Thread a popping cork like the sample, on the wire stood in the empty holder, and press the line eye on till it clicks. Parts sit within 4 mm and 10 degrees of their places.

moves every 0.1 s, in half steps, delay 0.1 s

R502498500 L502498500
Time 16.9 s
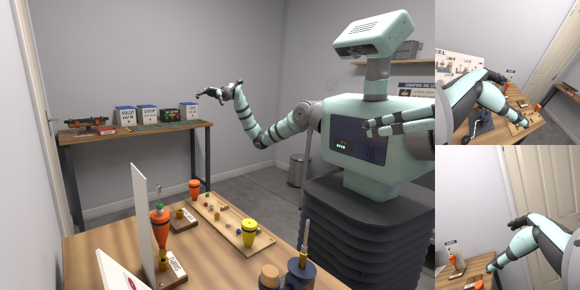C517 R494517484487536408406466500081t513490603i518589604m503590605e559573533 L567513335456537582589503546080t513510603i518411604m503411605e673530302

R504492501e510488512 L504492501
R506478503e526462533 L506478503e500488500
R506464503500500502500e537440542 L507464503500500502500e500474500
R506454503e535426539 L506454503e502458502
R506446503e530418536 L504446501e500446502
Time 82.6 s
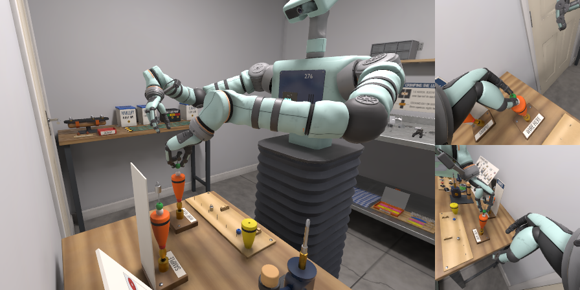C517 R456536434539591485465500406032t513509605i513570606m505536562e479519525 L474553394488593535594500533003t513473605i514451606m506463556e572515362

hold
L504496501
hold
hold
hold
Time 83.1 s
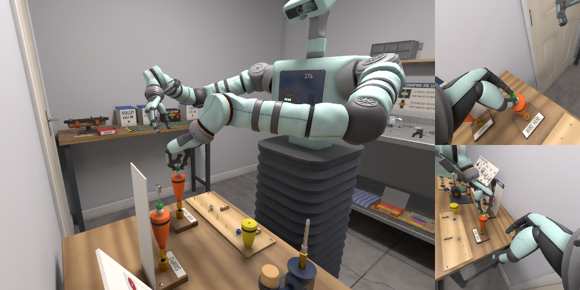C517 R456536434539591485465500406032t513509605i513570606m505536562e479519525 L474554394488593535594500533003t513473605i514451606m506463556e572516363

R514506492503502503500t500505500i500495500 L503498499t500497499i500502499
R527520485504506506500t500511500i500490500 L502500501t500501500i500501500
R543536476505510508500t500512500i500489500 L504500501i500499500
R555546467508512514500t500511500i500487500 L504498500t500502500i500498500
R563554462509514516500t500510500i500493500 L506494496t500502500i500497500
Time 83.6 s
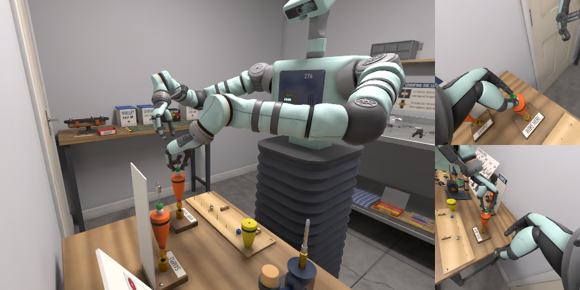C517 R464544429532594487459501409015t513520605i513558606m505536562e481522524 L474555394488593535594500533006t513475605i513450606m506463556e573517363

R569562458511514517500t500504500i500494500 L509488488t500503500i500497500
R570564456510516519500t500504500e517542459 L513476477t500504500i500494500m500500502
R570562456510516519500t500502499i500495499 L522466465500502500500t500502500
R570562456510516519500t500502500i500499500 L537466458502510501500i499497500
R570562456510516519500 L550468452504518501500m500500502
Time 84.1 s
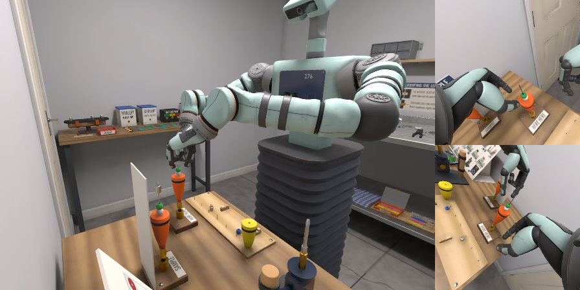C517 R482562417514599493445502416005t513526604i513551605m505536562e485533513 L479549387489593535595500530012t513478605i513443606m506463558e578514358

R570562456508516518500i500501500 L560470448504522500500
R565560458509514516500 L563466445504522500500m500500502
R550552470508512514500 L563466445504522500500
R535540481505508510500 L563466445504522500500m500500502
R518532492 L559468450504522501500
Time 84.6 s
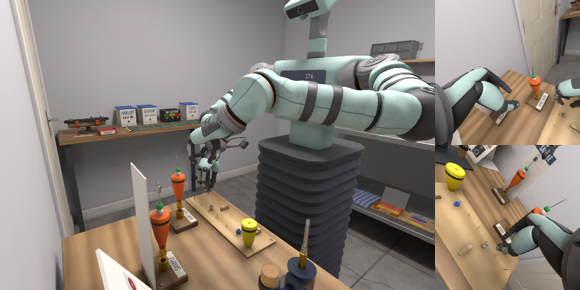C517 R495577408501600499436500424005t513526605i513552605m505537562e493541500 L494541373495591540599500512012t513478605i513443606m506463560e590511351

R507524498 L550472457502520501500
R501514503500500500500 L537480469501514498500m500500501
R499506504 L524484481503508499500
L512490492
hold
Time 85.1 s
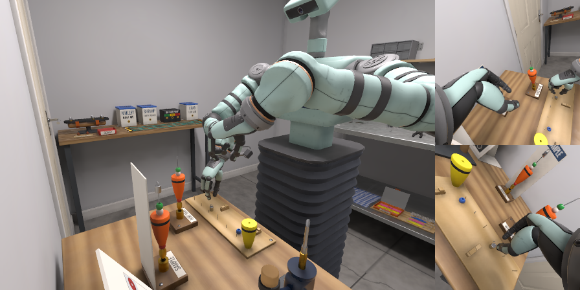C517 R497582407500600500435500424005t513526605i513552605m505537562e496544498 L504536363500590543600500499012t513478605i513443606m506463562e600509347

hold
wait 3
L500498506
hold
R499496504
hold
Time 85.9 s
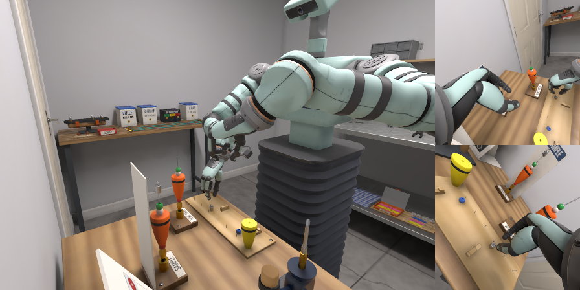C517 R497582407500600500435500424005t513526605i513552605m505537562e496544498 L504536364500590543600500499012t513478605i513443606m506463562e600508347

hold
R501510503
R501524503
R499526502
R499522502
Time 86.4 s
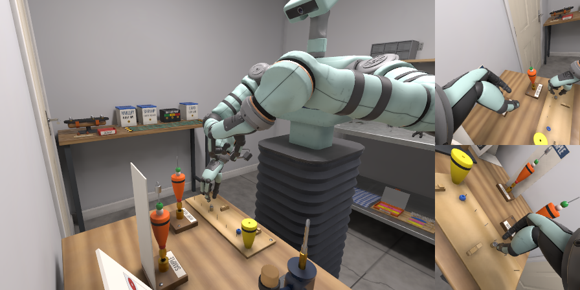C517 R497586407500600500435500424005t513526605i513552605m505537562e497545499 L504536364500590543600500499012t513478605i513443606m506463562e600508347

R501516503
R501510503
hold
hold
hold
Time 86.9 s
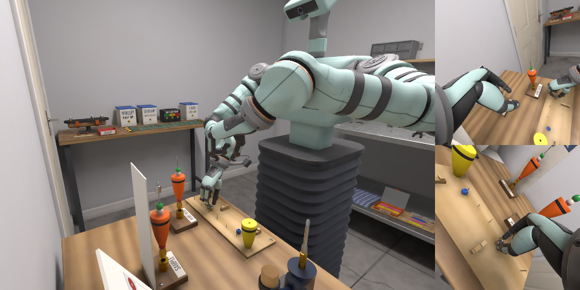C517 R496590407500600500435500424005t513526605i513552605m505537562e498546499 L504536364500590543600500499012t513478605i513443606m506463562e600508347

R499498502t500506500i501495500
hold
Rt500506500i501494500
Rt499506500i500494500
hold
Rt500506498i500494498m500500499
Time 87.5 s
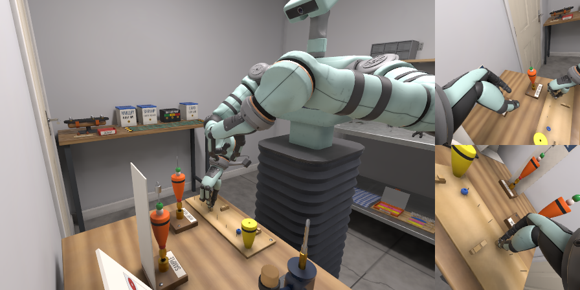C517 R496590407500600500435500424000t512533605i514545606m505537562e498546499 L504536364500590543600500499012t513478605i513443606m506463562e600508347

Rt501508497i501492497m500500497
hold
R501494503t501509497i501492497m500500497
R501480503m500500497
R499464502
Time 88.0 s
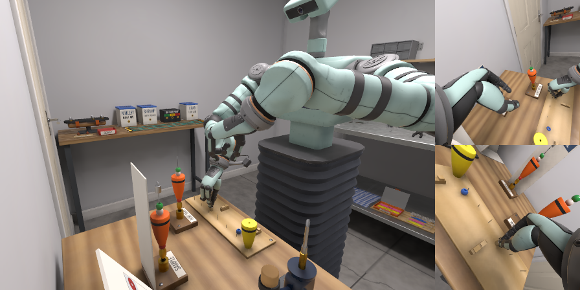C517 R496588407500600500435500424000t512534605i514544605m505537558e498545499 L504536364500590543600500499012t513478605i513443606m506463562e600509347

R496454499500502500500
R489446496500506500500m500500497
R480430490500510500500e485472477
R473416486500514500500e481464470
R468406484500516500500
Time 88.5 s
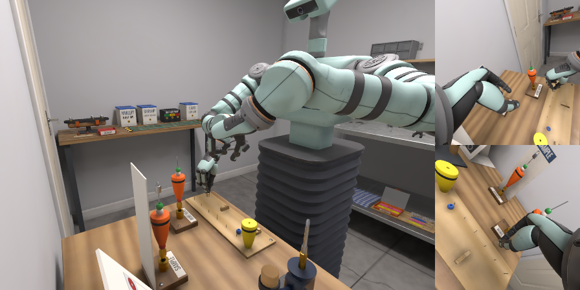C517 R492571404500600500430500429000t512534605i514544605m505537555e494539494 L504536364500590543600500499012t513478605i513443606m506463562e600508347

R466400483500516500500
R462400482500516500500
R458402480499516502500 L500496504
R456408479499516502500
R456416479500514500500
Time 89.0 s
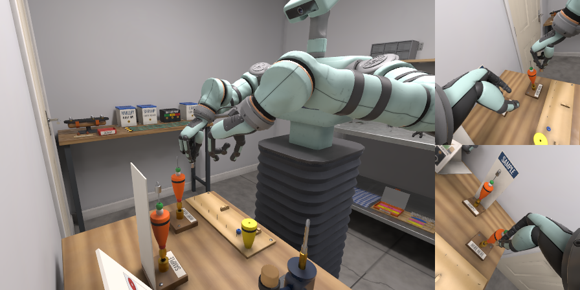C517 R481546398500600500420500440000t512534605i514544605m505537555e491526483 L504536364500590543600500499012t513478605i513443606m506463562e600509347

R465434485500512500500 L501496503
R476456491499510502500
R485482494499506502500
R492502499
R497506503
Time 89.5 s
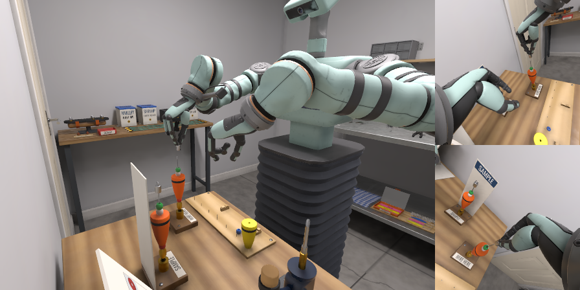C517 R474536395500600500416500446000t512534605i514544605m505537555e490519478 L504536364500590543600500499012t513478605i513443606m506463562e600508347

R499502504
hold
hold
R501498503
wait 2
R500502504
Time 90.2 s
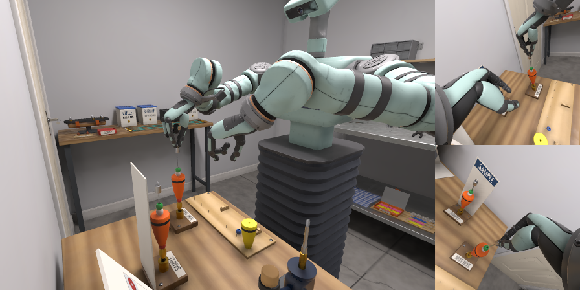C517 R474538395500600500416500446000t512534605i514544605m505537555e491519478 L504536364500590543600500499012t513478605i513443606m506463562e600508347

R499510502
R499512502
R501512503
R500510504
R500508504
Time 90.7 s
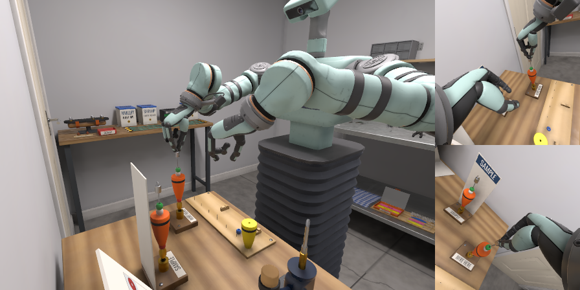C517 R474541395500600500416500446000t512534605i514544605m505537555e491521479 L504536364500590543600500499012t513478605i513443606m506463562e600508347

Rt502509497m500501499
hold
hold
R501498503t503514495i503487495m500500501
R501500503t504522490i504479490
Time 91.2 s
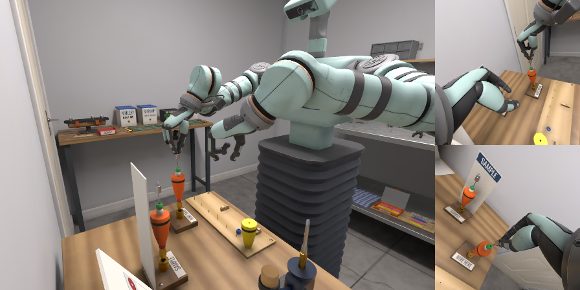C517 R474542395500600500416500446000t512534605i514544605m505538554e491522479 L504536364500590543600500499012t513478605i513443606m506463562e600508347

R503504503t504525488i504476487m500500499
R500508504i501476487m500500499
R500510504t507524489
R499514504t509524489i504477488m500500499
R499518502
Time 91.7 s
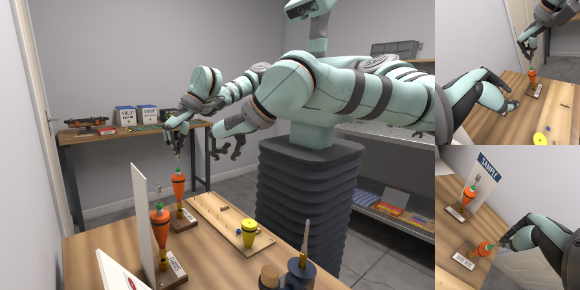C517 R474543395500600500416499446000t509537604i514543605m505538553e491522479 L505536364500590543600500499012t513478605i513443606m506463562e600508347

R499522502
Rt507523489i505476487
R499520504
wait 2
R499514504t507521490i505478489
R499506502t506517492i503482491
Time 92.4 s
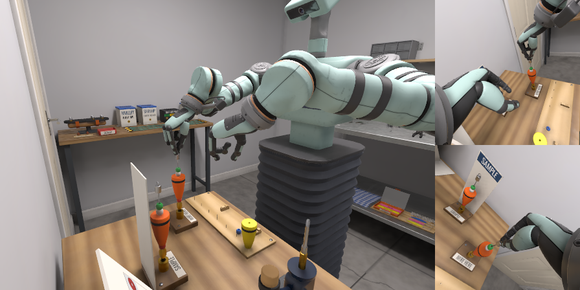C517 R474543395499600499416499446000t508537604i514543605m505538553e491522479 L505536364500590543600500499012t513478605i513443606m506463562e599509347

R499500502t506515494i503484493
R501494503t506513495i503486494
R502494505t505512496i502488495
R502494505t505511497i502489496
Rt505510496i502490496
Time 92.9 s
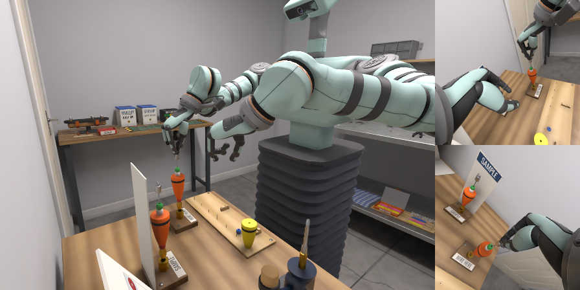C517 R474542394500600500416500446000t509536604i516542605m505538553e491522479 L504536363500590543600500499012t513478605i513443606m506463562e600508347

Rt504509497
Rt505509497i500492497
hold
Rt504507498i500494498
Rt501502499i500497499
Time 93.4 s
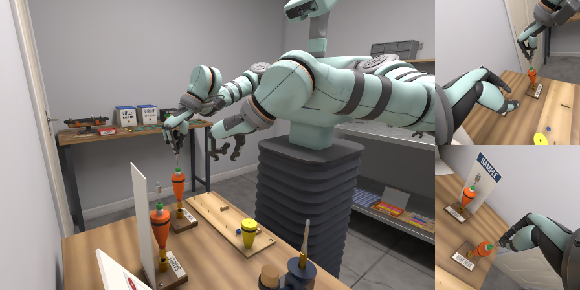C517 R474542395500600500416500446000t508536604i515542605m505538553e491522479 L504536364500590543600500499012t513478605i513443606m506463562e600508347

Rt500499500i501500500
Rt500499500i500501500
Rt501499500i501502500
Rt501498500i500504500
Rt502495500i500508500m500500501
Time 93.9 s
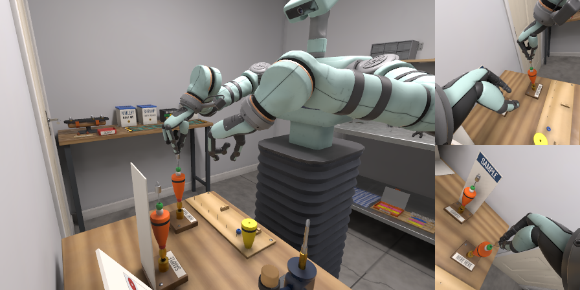C517 R474542395500600500416500446000t508533604i516542605m505538553e491522479 L504536364500590543600500499012t513478605i513443606m506463562e600508347

Rt503492500i498514500m500499505
Rt504494500i498510499m500500505
Rt503497500i498505500m500500505
Ri498500500m500500505
R500488504
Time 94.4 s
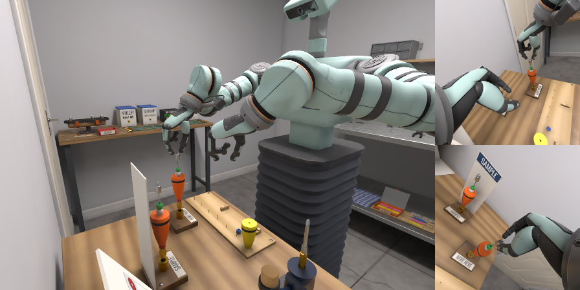C517 R474542395500600500416500446006t512526604i514553605m505537558e491522479 L504536364500590543600500499012t513478605i513443606m506463562e600508347

R500476504m500500502
R500466504m500500502e493478497
R498460510
R494470521497492497500
R487484534493484491500
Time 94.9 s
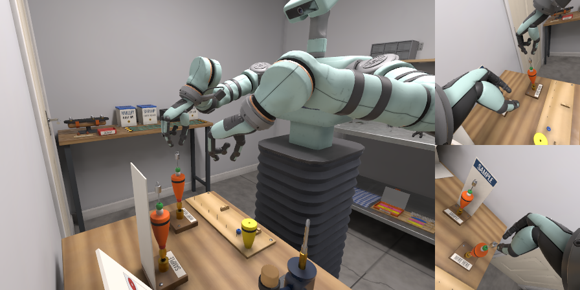C517 R473536395500600500416500446006t512526604i513552605m505537562e490518479 L504536364500590543600500499012t513478605i513443606m506463562e600508347

R477494549490478488500
R471500562489474485500
R470502568487472484500
R470500568487470482500
R470500568487470482500
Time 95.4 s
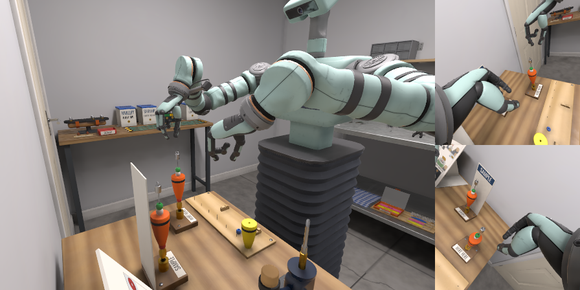C517 R467535410514599491431503427006t512526604i513552605m505537562e483524500 L504536364500590543600500499012t513478605i513443606m506463562e600508347

R471502566487472484500
R471502566489472485500
R470502563489470483500e502514539
R472500558489472485500
R477500549490478488500
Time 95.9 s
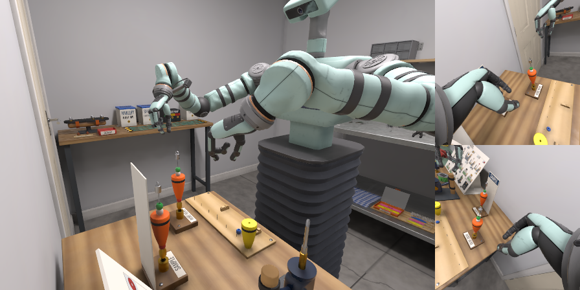C517 R460536426530594486452502412006t512526604i513552605m505537562e483528513 L504536364500590543600500499012t513478605i513443606m506463562e600508347

R484500537493484491500
R491498524496490494500
R498498512499494497500
hold
hold
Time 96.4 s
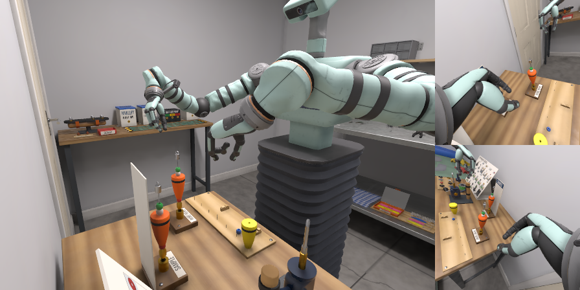C517 R455536434539591485465499406006t512526604i513552605m505537562e483529517 L504536364500590543600500499012t513478605i513443606m506463562e600508347

hold
hold
R504498501
hold
hold
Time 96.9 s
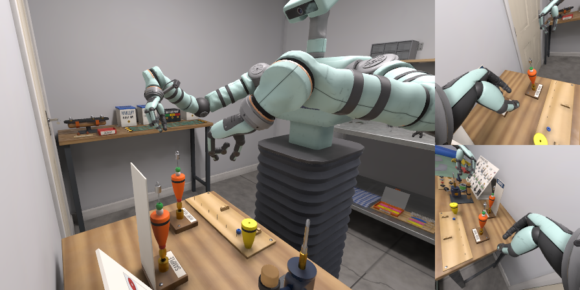C517 R456536434539591485465500406006t512526604i513552605m505537562e483529517 L504536364500590543600500499012t513478605i513443606m506463562e600508347

hold
hold
hold
hold
hold
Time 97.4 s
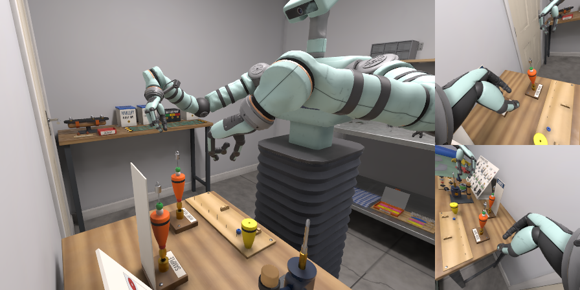C517 R456536434539591485465500406006t512526604i513552605m505537562e483529517 L504536364500590543600500499012t513478605i513443606m506463562e600508347

done
